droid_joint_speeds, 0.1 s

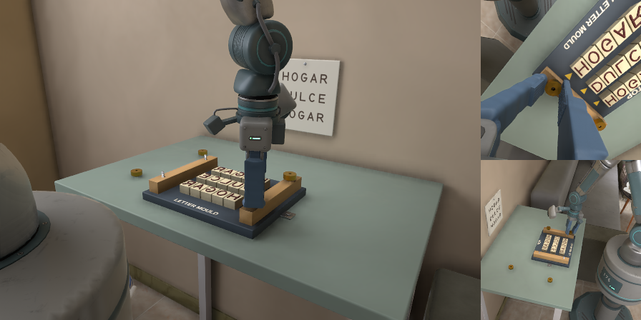R joints 69 24 132 10 22 30, 189 -374 58, 7 -2 -100, 95 -31 8, 26. Torso joints 151. Base. Camera -348 -220 311, 92 -22 -32, -22 -97 2

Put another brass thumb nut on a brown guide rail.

[-0.03, 0.02, -0.05, -0.21, 0.05, 1.16, 0.85, 0.000, 0.000, 0.000, 0.00]
